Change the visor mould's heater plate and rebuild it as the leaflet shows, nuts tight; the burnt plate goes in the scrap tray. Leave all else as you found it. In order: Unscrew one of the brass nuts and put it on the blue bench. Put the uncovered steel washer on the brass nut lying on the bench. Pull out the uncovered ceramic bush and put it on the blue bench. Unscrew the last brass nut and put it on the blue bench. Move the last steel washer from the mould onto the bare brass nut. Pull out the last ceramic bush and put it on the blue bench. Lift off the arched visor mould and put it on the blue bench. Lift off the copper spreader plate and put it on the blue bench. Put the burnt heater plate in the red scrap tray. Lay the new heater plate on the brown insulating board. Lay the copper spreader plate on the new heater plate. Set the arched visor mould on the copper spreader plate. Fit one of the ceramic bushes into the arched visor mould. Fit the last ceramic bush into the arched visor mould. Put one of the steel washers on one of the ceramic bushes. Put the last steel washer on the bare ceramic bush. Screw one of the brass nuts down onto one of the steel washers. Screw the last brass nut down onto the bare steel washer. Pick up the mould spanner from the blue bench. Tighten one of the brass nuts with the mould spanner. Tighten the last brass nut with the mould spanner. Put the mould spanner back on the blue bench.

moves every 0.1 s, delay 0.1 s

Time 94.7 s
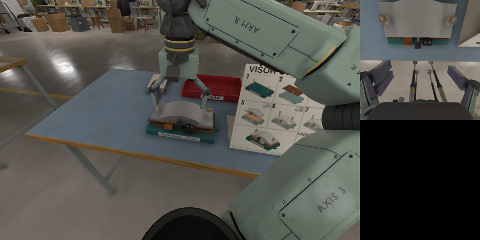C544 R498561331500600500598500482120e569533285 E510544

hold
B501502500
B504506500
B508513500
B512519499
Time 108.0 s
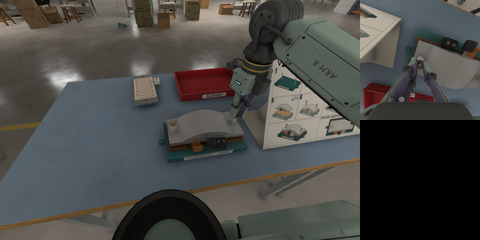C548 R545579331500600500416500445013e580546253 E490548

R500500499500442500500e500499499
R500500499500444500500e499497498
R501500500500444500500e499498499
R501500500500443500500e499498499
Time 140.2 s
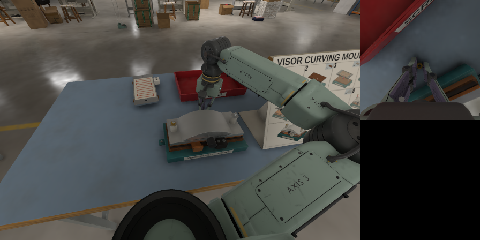C548 R526604360500600500589500453016e574554285 E490548

hold
hold
R500494500
R500486500500500500516
R501472499
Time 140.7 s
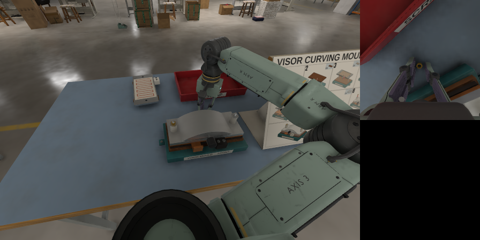C548 R526604360500600500588500453022e574553285 E490548

R503460496
R507452491
R510451484
R516456475e502480475
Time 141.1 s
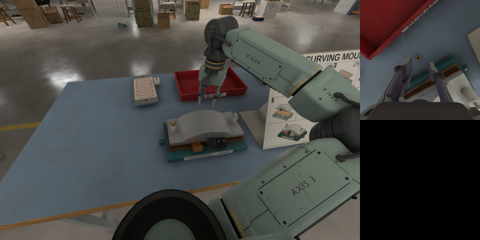C548 R527589359500600500589500453038e573547283 E490548

R521463467e506484466
R525474461e509492460
R527484458
R527493460
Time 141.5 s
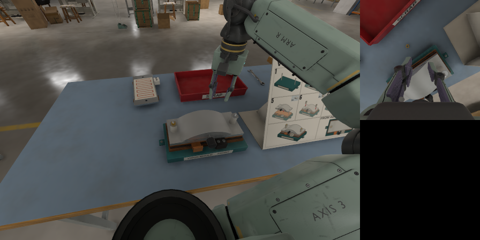C548 R535574346500600501589500454038e575541270 E490548

R524500464
R516512476
R508522488
R502524496
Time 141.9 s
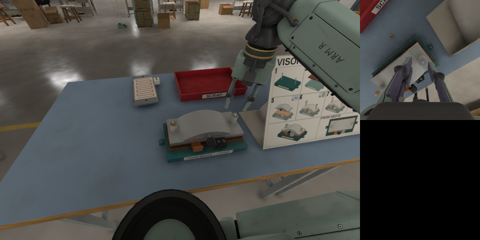C548 R544573332500600501588500453038e579545255 E490548

R500520499
R500511500
hold
hold
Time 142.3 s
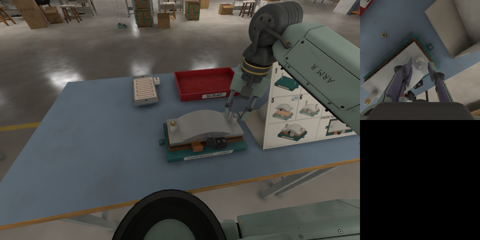C548 R545581331500600500588500453038e581549253 E490548

R500500500500500500476
hold
hold
hold
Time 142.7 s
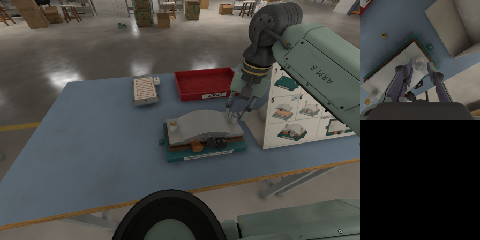C548 R545581331500600500588500453032e581549253 E490548

hold
hold
hold
hold
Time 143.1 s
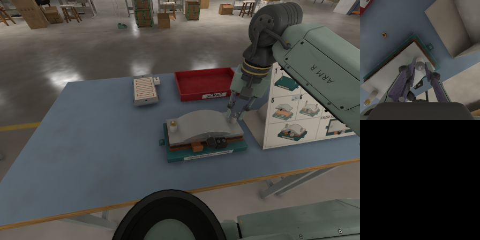C548 R545581331500600500588500453024e581549253 E490548

R500490500e497491499
R499480501
R495476508
R489480518
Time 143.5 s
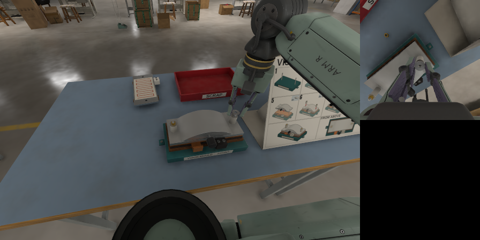C548 R545577331500600500588500453024e580546253 E490548

R479490532
R472502542
R469515548
R470526546
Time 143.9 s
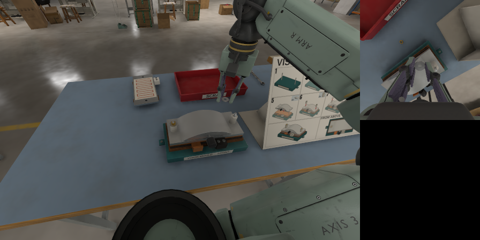C548 R536573345500600499588499453024e576541267 E490548

R476539538e492510535
R481549529
R488554518
R494551510
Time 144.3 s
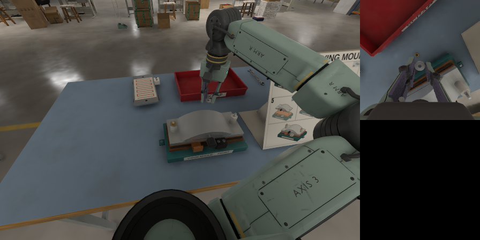C548 R527587358500600499588499453024e572545283 E490548

R498539503
R500525501
R500511500
hold
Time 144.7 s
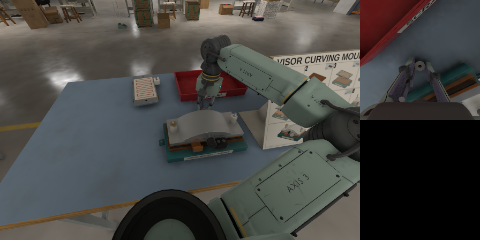C548 R525603361500600500589500454024e574553285 E490548

hold
hold
R500500500500500500510
hold
hold
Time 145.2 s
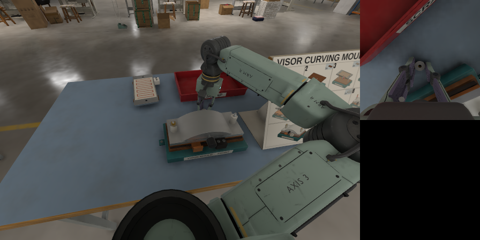C548 R525604361500600500588500453025e574553285 E490548

hold
hold
hold
R500495500
R500488499
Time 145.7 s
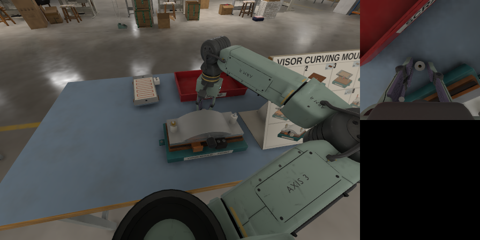C548 R525604361500600500588500453034e574553285 E490548

R501473498500501500503
R503460496
R507452491500500500500
R511451484
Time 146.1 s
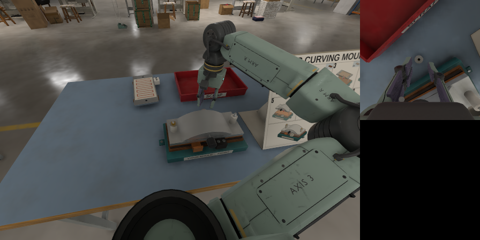C548 R526591360500600500588500453037e573549284 E490548

R516457475
R521463467e506485466
R526475460
R528484456
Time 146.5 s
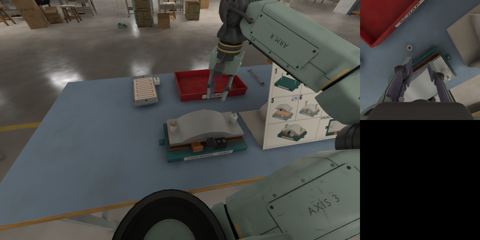C548 R533575349500600501588500453037e574542275 E490548

R528495458
R523505464
R515519477
R508528488e507515484
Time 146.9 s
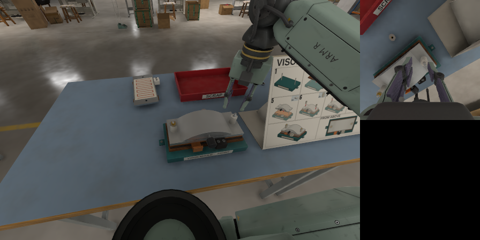C548 R544573333500600501588500453037e579544257 E490548

R503528496e505512492
R501521499e503509496
R500511500
hold
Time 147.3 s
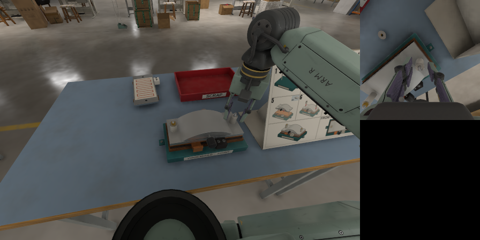C548 R545583331500600500588500453037e581549253 E490548

hold
R500500500500500500473
hold
hold
hold
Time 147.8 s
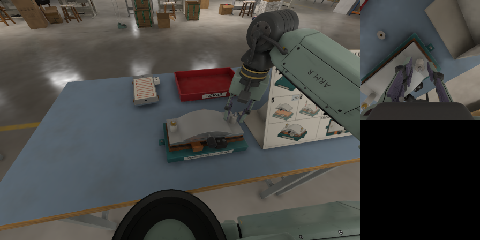C548 R545583331500600500588500453035e581549253 E490548

hold
hold
hold
hold
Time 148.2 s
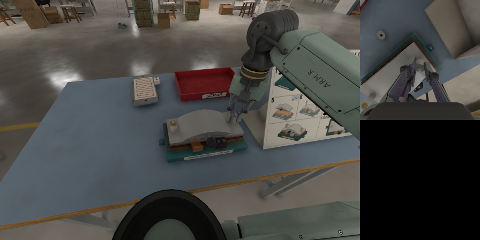C548 R545583331500600500588500453020e581549253 E490548

hold
hold
R500489500
R500478500
R500467500
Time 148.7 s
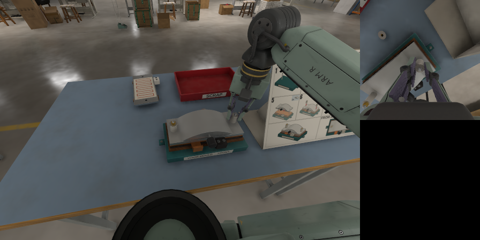C548 R545581331500600500588500453020e581549253 E490548

R499463500
R492467505
R483476512e492486521
R470488522e492492534
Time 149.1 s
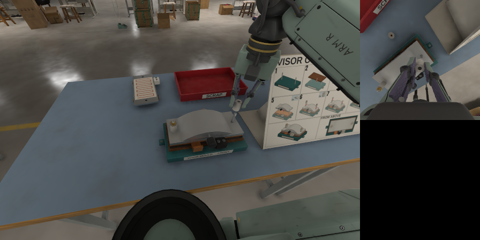C548 R543567332500600500588500453020e578542256 E490548

R459497530e490496544
R453505535e487501552
R453511535e485502550
R456521532
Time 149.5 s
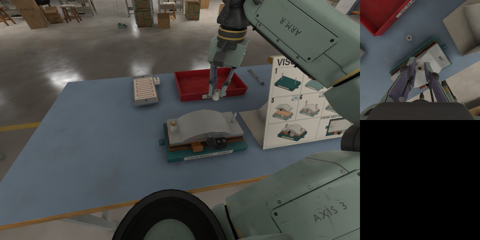C548 R527567344501600499588499453020e574540273 E490548

R460531529
R468543523
R476551518
R486553510
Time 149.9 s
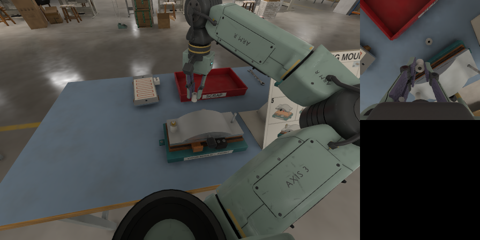C548 R511581355501600499588499453020e568543289 E490548

R492550505
R497537502
R500523500
R501510500
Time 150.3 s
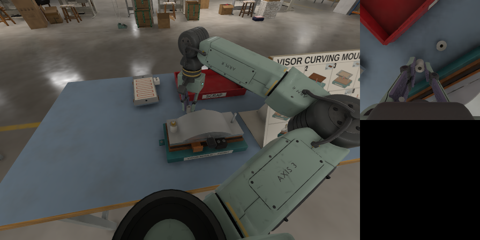C548 R508598358500600500588500453020e569552293 E490548

hold
R500501500
hold
hold
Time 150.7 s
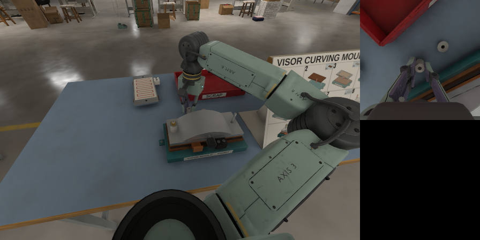C548 R508600358500600500588500453020e570553293 E490548

hold
R500499500500500500510
hold
hold
hold
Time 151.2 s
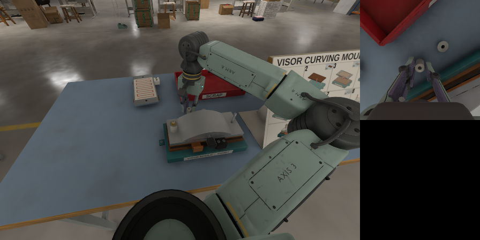C548 R508600358500600500588500453028e570553293 E490548

hold
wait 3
R500489500
R500476499500502500494
R499461497500510500500e493475495
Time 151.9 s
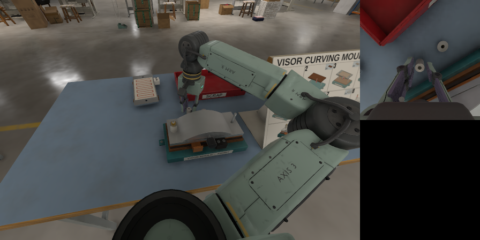C548 R508599357500600500588500453030e570552293 E490548

R497452493500521500500
R495454488500536500500
R493464484500549500500e493471486
R492474482499556500500e497486492
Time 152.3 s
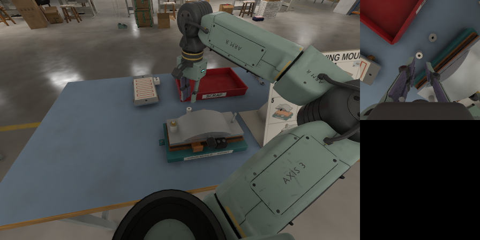C548 R507581355500600500571500430024e566540289 E490548

R492481482499558500500e501500498
R492488482499558501500e502502498
R492491482500558500500e502499495
R492493481500559500500e502499495
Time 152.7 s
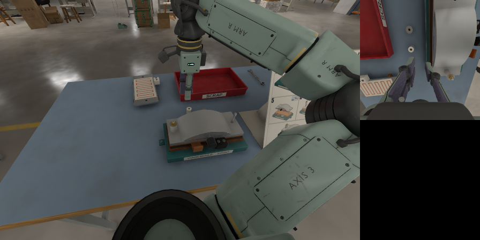C548 R504572347500600500500500400024e566537287 E490548

R492495482499557500500e503503498
R492497482499559501500e503503498
R492497482499558501500e503503498
R492498481499558500500e502499495
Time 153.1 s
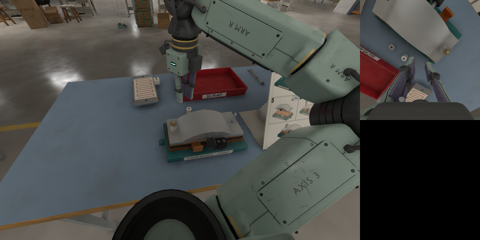C548 R501570340500600500427500432024e567537285 E490548

R492499482499558500500e502500496
R492500482500558500500e502499495
R492500482500558500500e502500496
R492500482499557500500e502501497
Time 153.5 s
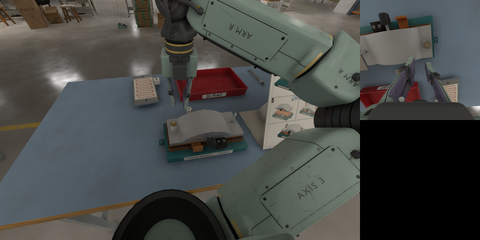C548 R498569333500600500400500497024e568537283 E490548

R492501481499558501500e501503500
R493504483499555500500e502503499
R493507485499550500500e502503499
R495512490499534500500e503504498
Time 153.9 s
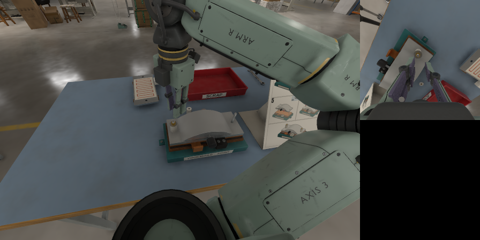C548 R495570326500600500428500569024e569538282 E490548

R498514495500518500500e504504498
R500510498e503503498
hold
hold
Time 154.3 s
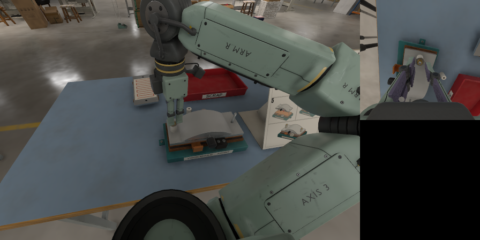C548 R493575322500600500463500593024e570539281 E490548

hold
hold
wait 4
R500502500500494500497
R500504501500487500500
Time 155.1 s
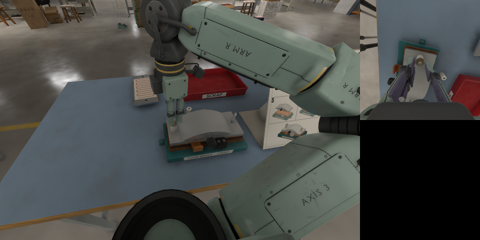C548 R493575322500600500462500593024e570539281 E490548

R500506501500480500500
R500508501500477500500
R500509500500483500500
R500509500500492500485
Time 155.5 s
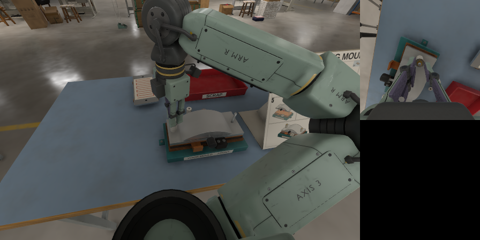C548 R493576322500600500445500583021e571544285 E490548

R500506500
hold
hold
hold
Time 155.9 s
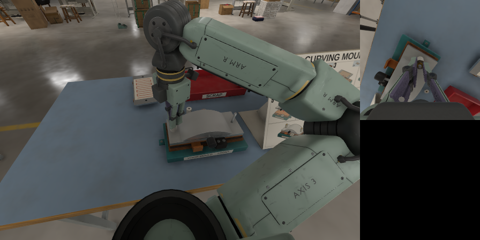C548 R493579322500600500435500576013e571546286 E490548

hold
hold
hold
R499501501500478500500e501500500
R499501501500455500500e500499500
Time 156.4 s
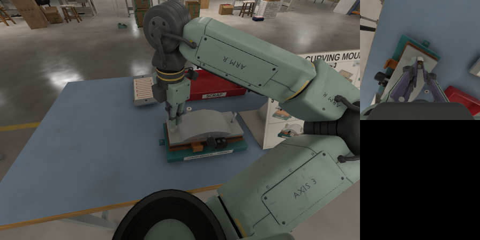C548 R493579322500600500436500576012e571546286 E490548

R499501500500442500500e500497498
R499501500501441500500e500498498
R500501500501442501500e500498497
R500500501500442501500e500502501
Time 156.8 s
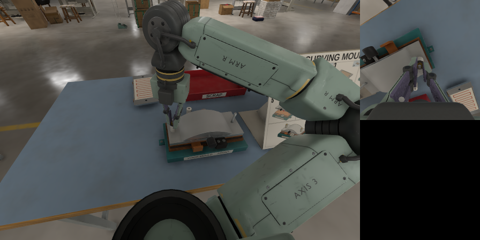C548 R493579322500600500403501526011e571545286 E490548

R499500501500440500500e500503503
R499500500500441500500e500503503
R499500500501441501500e501500498
R499500500501441501500e501500498
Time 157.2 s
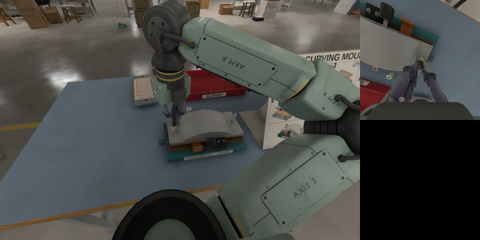C548 R493579322501600499415500448011e571546286 E490548

R499500500501442501500e500499498
R499500500500442500500e500501501
R499500500500442500500e500503503
R499500500500441500500e501503502
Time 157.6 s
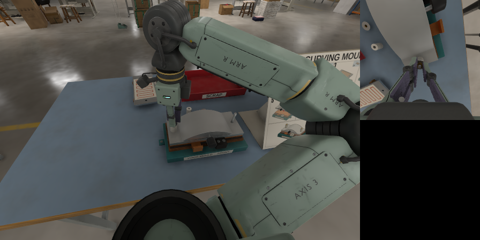C548 R493579322500600500491500400011e571546286 E490548

R499500500500442501500e501499498
R499500500500442501500e501499498
R499500500500441501500e501498497
R499500500500441501500e501502500
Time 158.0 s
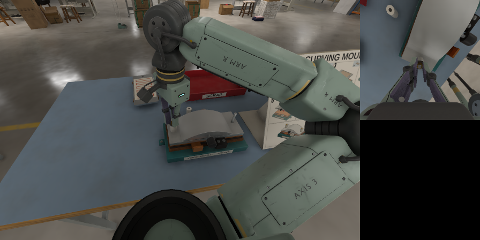C548 R493579322500600500567500425011e571546286 E490548

R499500500500441501500e501501499
R500500500500441501500e501502500
R500500500501441500500e501501500
R499500500501441500500e500501501
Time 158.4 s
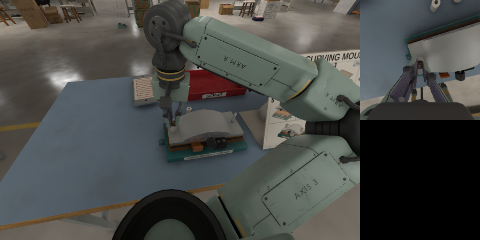C548 R493579322500600500600500498011e571546285 E490548

R499500500500441500500e500508507
R500500500500445500500
R500500500500465500500e499518514
R500500500500490500510
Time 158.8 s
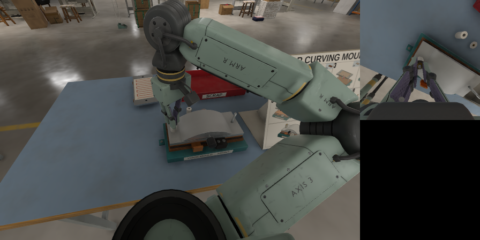C548 R493579322500600500570500571011e571550289 E490548

R500500500500522500508
R500500500500547500500e501471476
R500500499499560500500
R500500499499562501500e498473478
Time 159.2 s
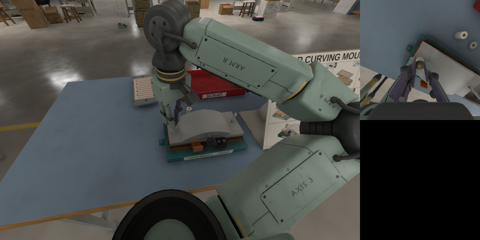C548 R493579322500600500577500564019e571546286 E490548

R500500500500564501500e499488489
R500500500500563500500e500497497
R499500500500563500500e500503502
R499500500500562500500e500502503
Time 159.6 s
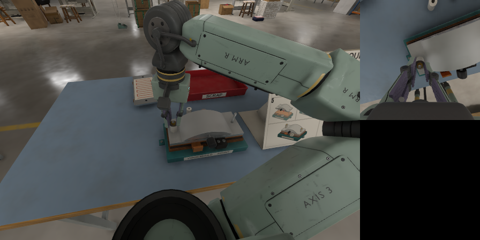C548 R493579322500600500596500471019e571539280 E490548

R500500500500563500500e500501501
R500500500499563500500e500497498
R500500500500564500500e499497497
R500500500500563500500e500501501
